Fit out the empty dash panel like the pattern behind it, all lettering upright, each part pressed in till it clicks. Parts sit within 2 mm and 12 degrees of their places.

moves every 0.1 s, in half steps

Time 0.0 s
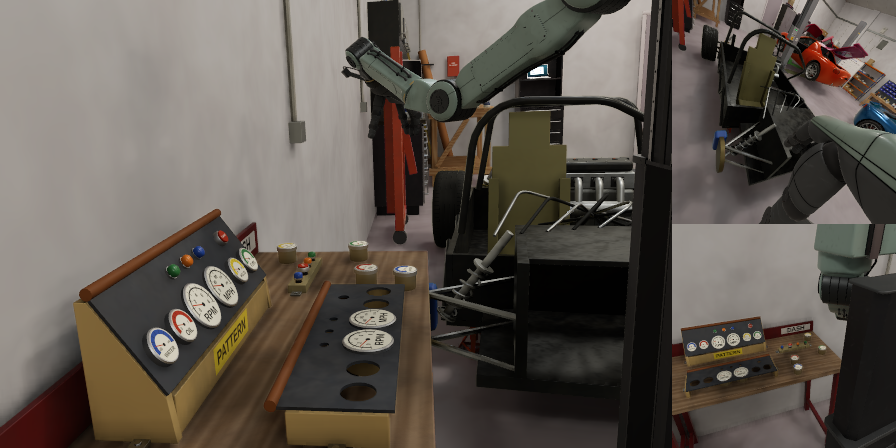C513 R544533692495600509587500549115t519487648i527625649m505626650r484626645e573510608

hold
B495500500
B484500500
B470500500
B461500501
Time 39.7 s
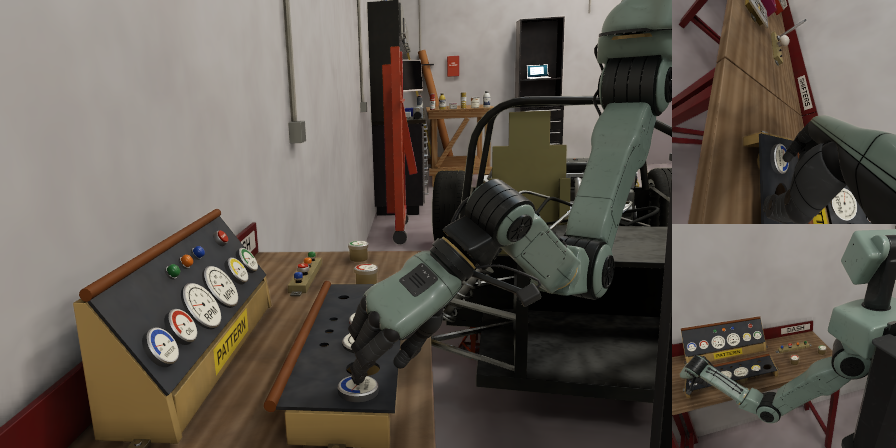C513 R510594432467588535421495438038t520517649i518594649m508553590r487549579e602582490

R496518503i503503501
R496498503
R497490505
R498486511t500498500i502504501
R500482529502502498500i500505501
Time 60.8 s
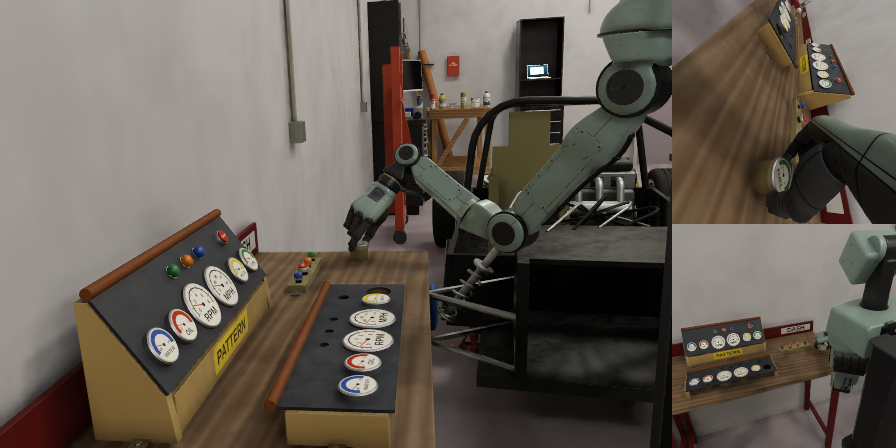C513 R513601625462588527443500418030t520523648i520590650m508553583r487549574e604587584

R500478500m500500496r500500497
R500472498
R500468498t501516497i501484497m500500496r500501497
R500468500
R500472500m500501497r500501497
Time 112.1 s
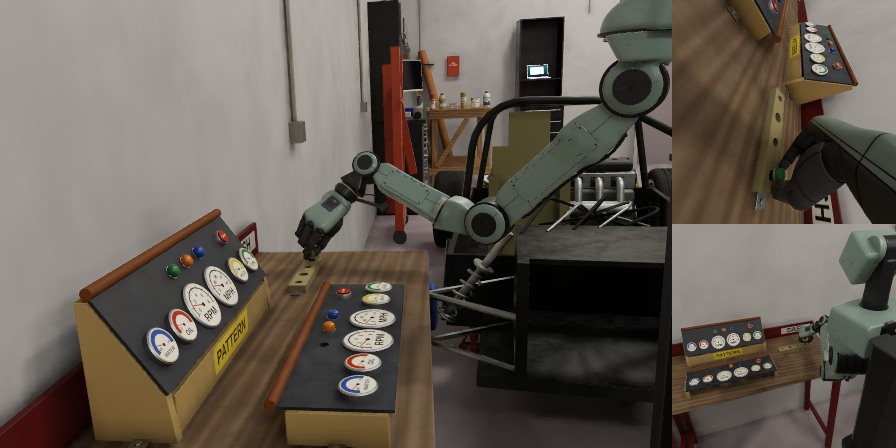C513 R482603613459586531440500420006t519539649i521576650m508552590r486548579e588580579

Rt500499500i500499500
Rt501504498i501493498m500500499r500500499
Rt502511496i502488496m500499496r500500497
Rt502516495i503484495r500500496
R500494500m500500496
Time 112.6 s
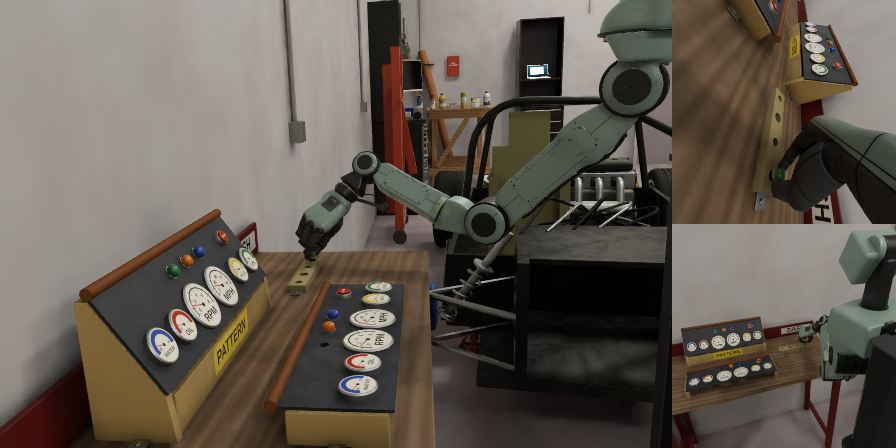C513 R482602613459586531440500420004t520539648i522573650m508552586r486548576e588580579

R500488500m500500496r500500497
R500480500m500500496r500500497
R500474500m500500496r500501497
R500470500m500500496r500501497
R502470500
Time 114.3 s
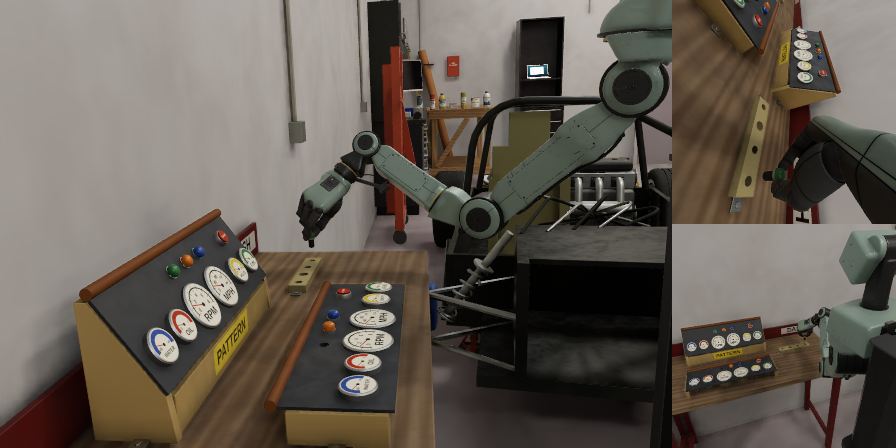C513 R482589609459586531439500420005t519539648i521573650m508554576r486551568e585577580

R504478430
R505484413
R504488401
R506490397
R505494395498502500500
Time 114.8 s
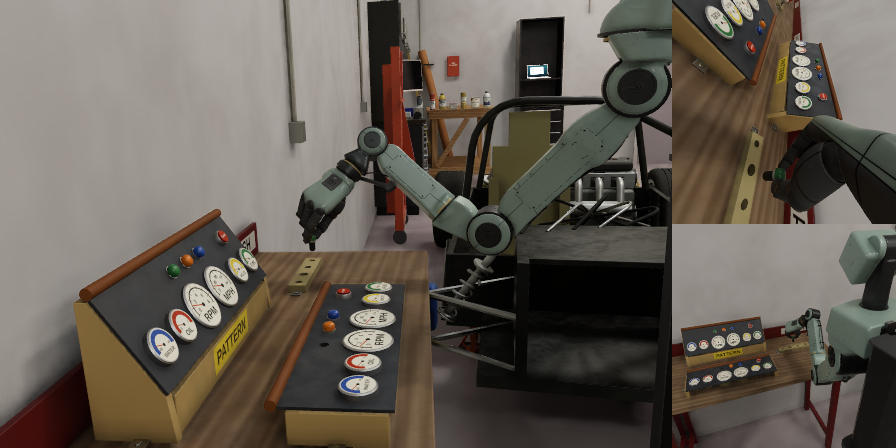C513 R483585584459586531439500421005t519539648i521573650m508554576r486551568e586583568

R506496397
R506496397
R506496397
R506496397
R506496397
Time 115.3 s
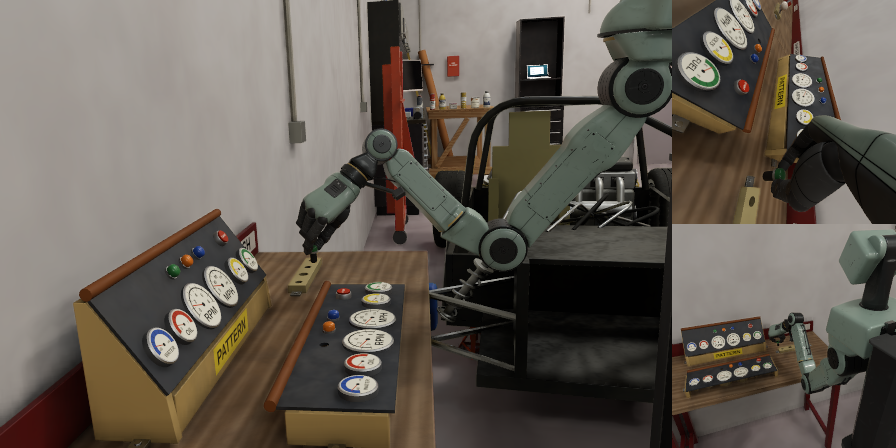C513 R485584555459586531438499421005t519539648i521573650m508554576r486551568e588588553

R506496397498502500500
R505496395
R506496397
R508498396
R508498396
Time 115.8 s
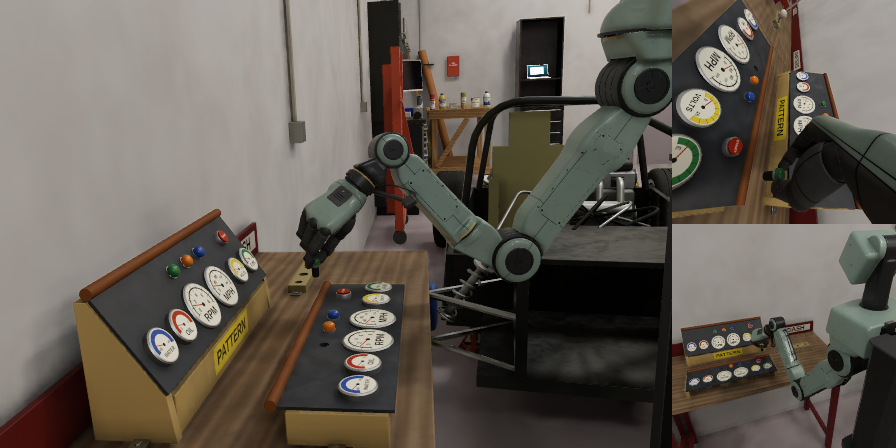C513 R487583529460586531438499422005t519539648i521573650m508554576r486551568e589589539

R506496397498500500500
R506496397498502500500
R505498395
R505498395
R506496397
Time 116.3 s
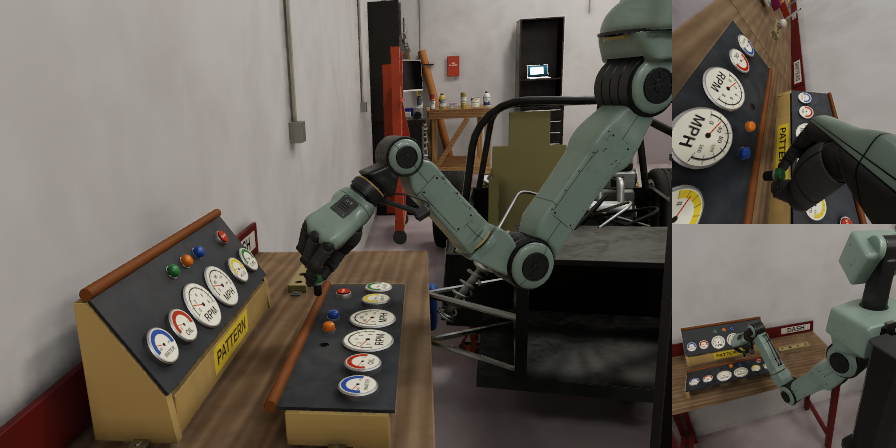C513 R488582497460586531437498423005t519539648i521573650m508554576r486551568e589588525

R506498399t503514496r500501500
R508500398498502502500
R506504399
R505508405
R505516423
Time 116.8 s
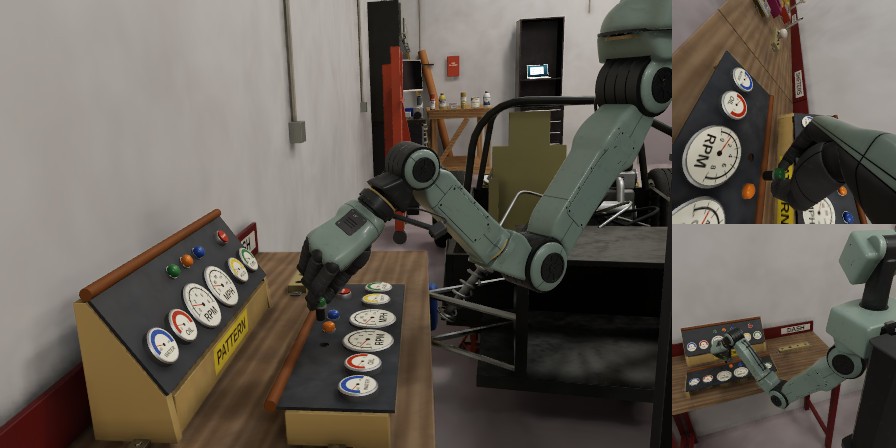C513 R490583470460586531436498423005t520539648i521573650m508554576r486552568e590585511

R505522444
R502520469
R500516490
R500510500
R500504500
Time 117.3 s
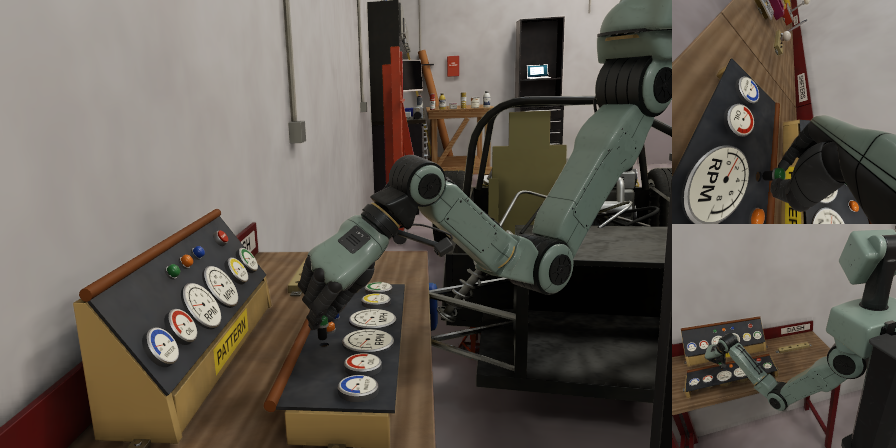C513 R490588465459586531436497423005t520539648i521573650m508554576r486552568e591585508

hold
hold
R502504502
R503508504498500500500
R503508504
R503506504
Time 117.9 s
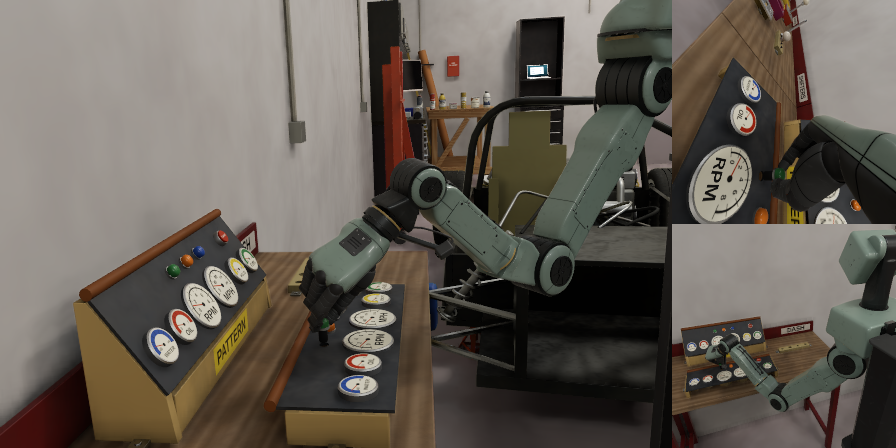C513 R490589465459586530436496423005t520539648i521573650m508554576r486552568e592586509

R502506502
R500508500
R500506498
R500506500
R500506500
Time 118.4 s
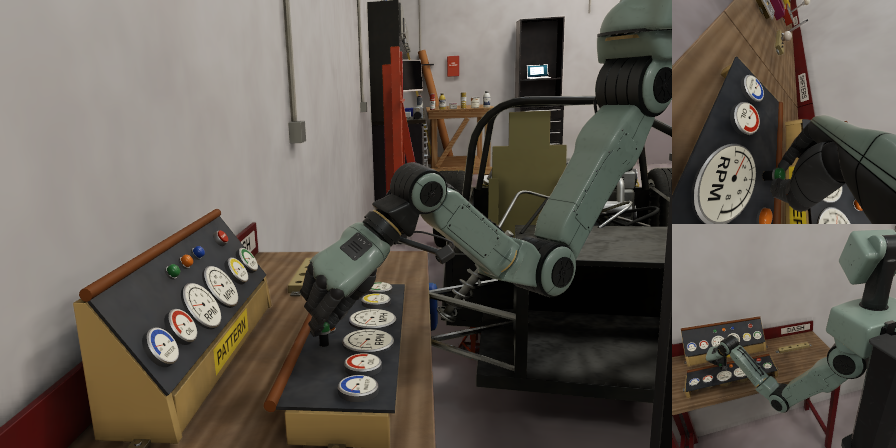C513 R491591465459586530436496423005t520539648i521573650m508554576r486552568e593587509

R500508500
hold
hold
hold
R502506500
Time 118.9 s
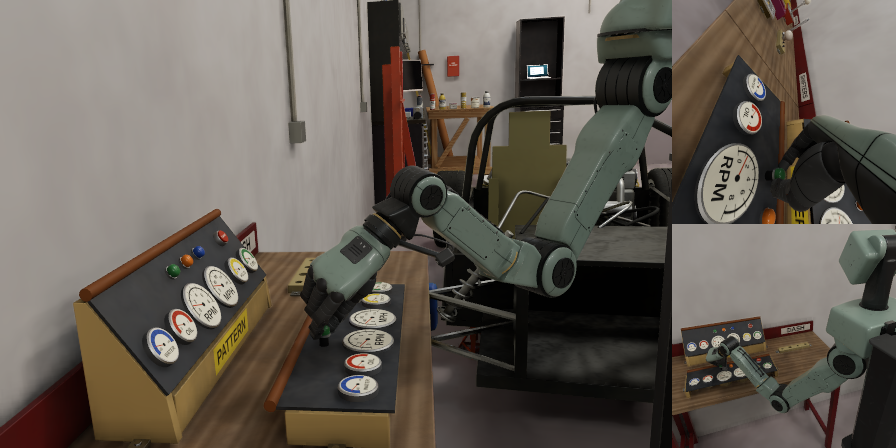C513 R491592465459586530436496423005t520539648i521573650m508554576r486552568e594587510

R502514500
R500518502
R500514502t502511497i502489497
R500508500t500504499i500496499
Rt500499500i500500499
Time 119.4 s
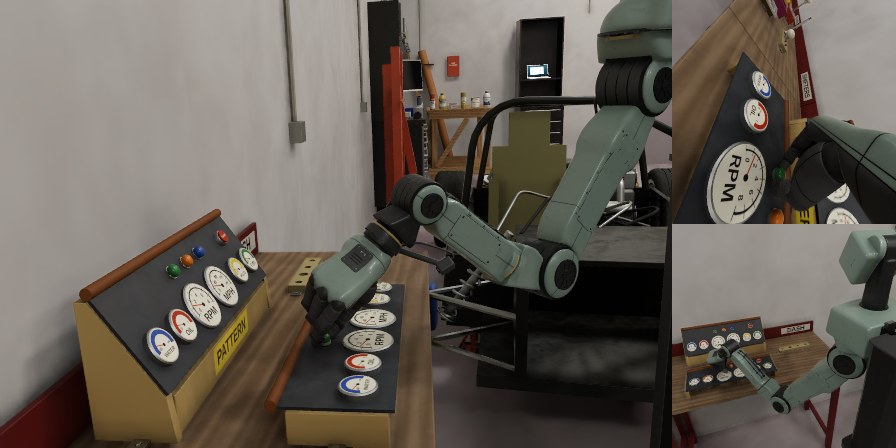C513 R491595465459586530436496423005t520539648i521574650m508554576r486552568e595588510

Ri500501500
Rt501499500
Rt501499500i500501500
Rt501496500i500502500
hold
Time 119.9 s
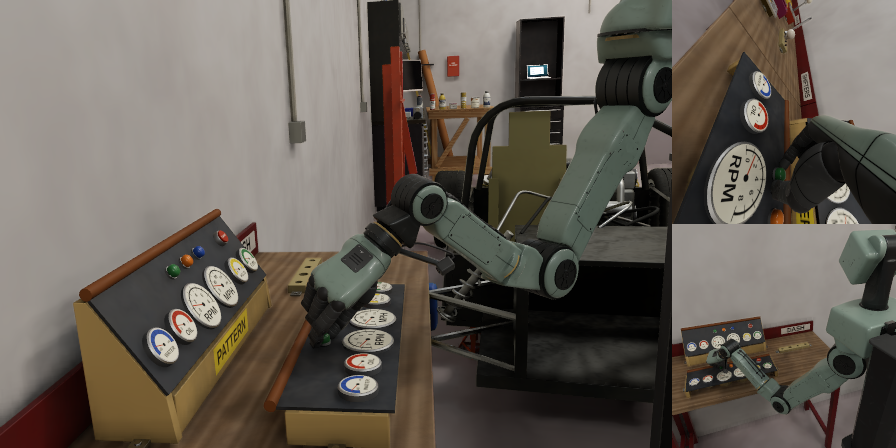C513 R491595465459586530436496423009t520537648i521577650m508554576r486552568e595588510

Rt501496500
Rt501497501
R500500500t501497501
R500492500
R500482502t502498500
R500476502t501500500m500499503r500499503
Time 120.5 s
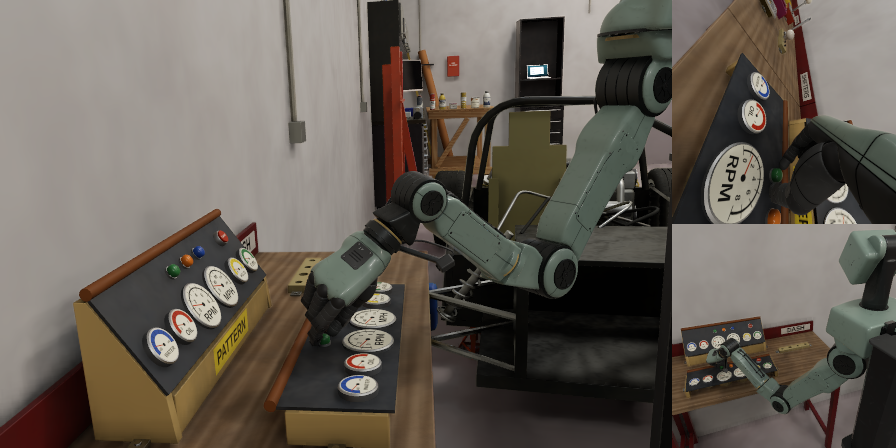C513 R491593465459586530436496423013t520533648i521577650m508554576r486552568e594587510

R503478504t499501500i499501500m500498505r500499506
R510484508m500499509r500499506
R515490515t499500500r500499506
R516498517r500499505
R513502516m499500503r500498505
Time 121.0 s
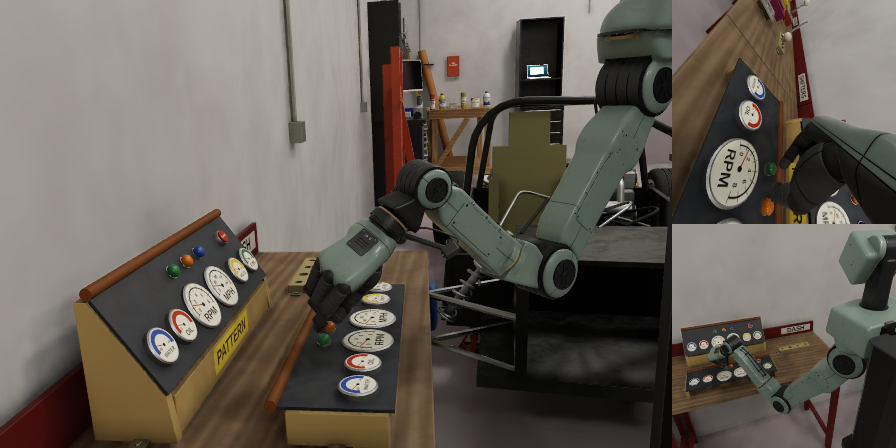C513 R494590468459586530436496423013t520534648i520579650m508553585r486550576e595588511

R508506509m499500503
R503510504500502500500r500499502
R500514502m500500503
R500516500
R500522500
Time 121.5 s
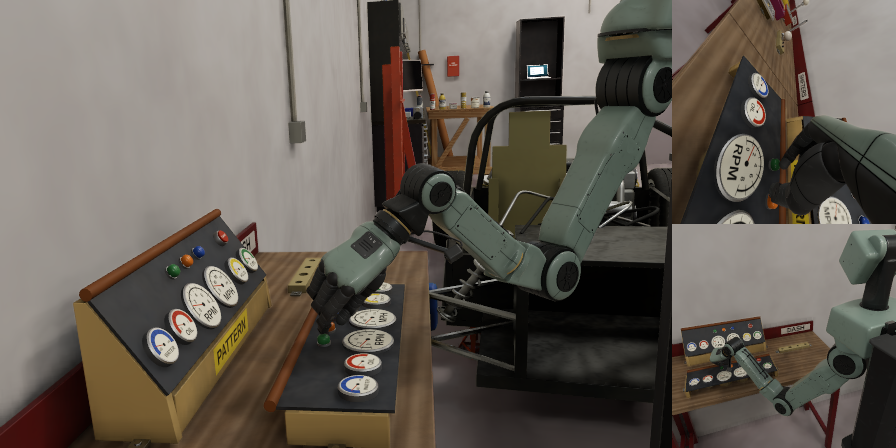C513 R495591469458586530435495424013t520534648i520579650m508552589r486548579e597590512

R500532500
R500540500
R500544500i500501500
R498544500
R498544500
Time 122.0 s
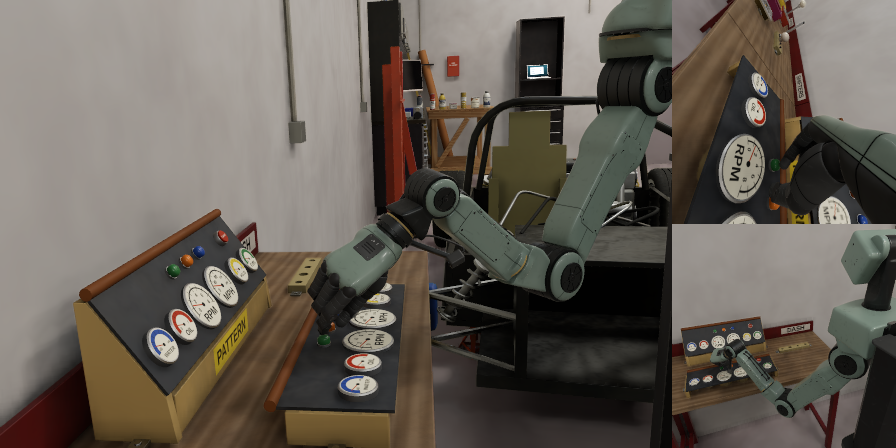C513 R495592469456585528436492424012t520534648i520578649m508552590r486548579e598591513

Ri500501501
hold
R500540500
R498530500i500502501
R498514500i500502501
R500494502
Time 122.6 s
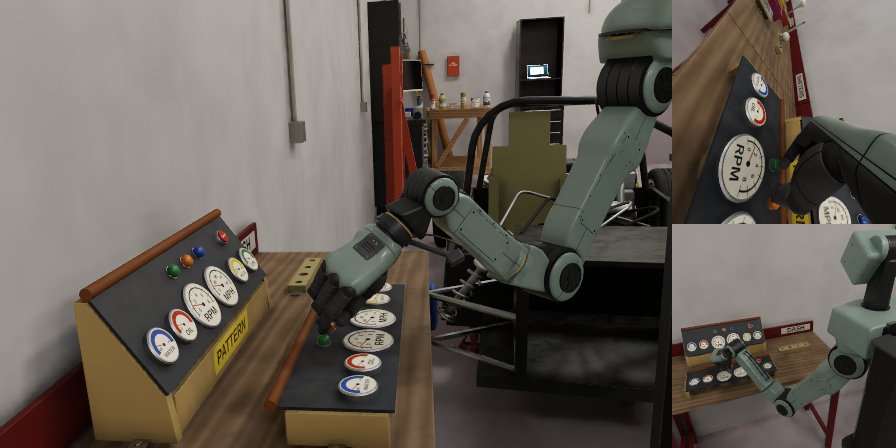C513 R495592469457586529435493424013t520534648i520579650m508552590r486548579e598591513

R502474502i500501501
R507450503
R513440503i500499500
R515444505
R513454505
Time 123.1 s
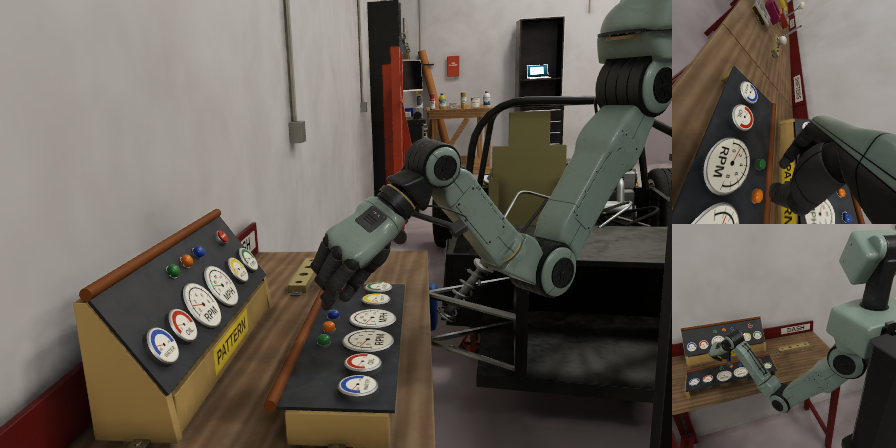C513 R497581470459586530436496424013t520534648i521580651m508552590r486548579e593587510

R511466504
R511474504
R507486503
hold
hold
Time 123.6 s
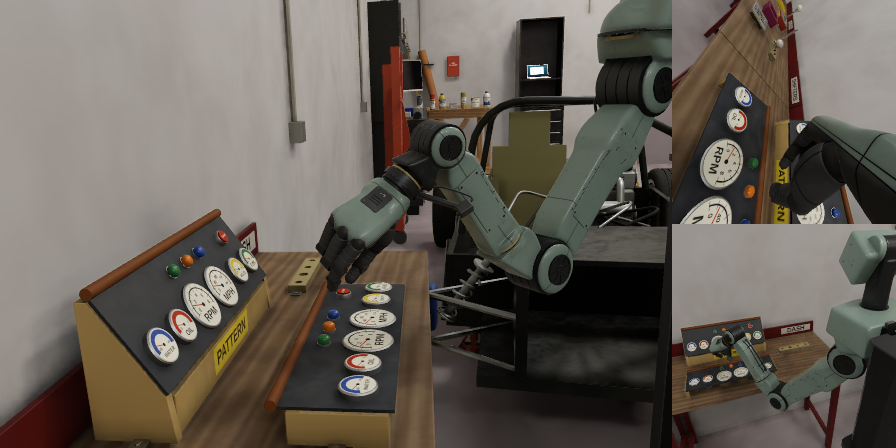C513 R499574471459586530435496424013t520534648i521580651m508552590r486548579e591585509

hold
hold
hold
hold
hold
